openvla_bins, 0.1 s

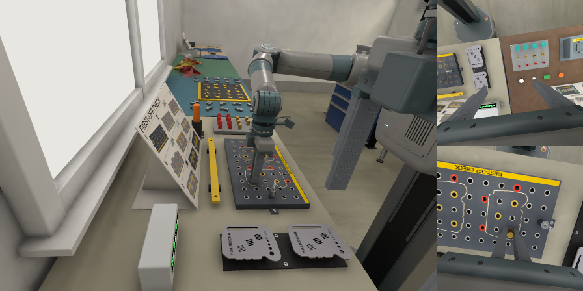R 122 106 776, -6 87 49, 7 49 -87, 17. L 155 79 229, -6 87 49, 7 49 -87, 128. Base. Camera 485, 6 -87 -49

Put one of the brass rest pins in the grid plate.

128 128 128 128 128 128 69 128 128 128 128 128 128 255 128 128 128
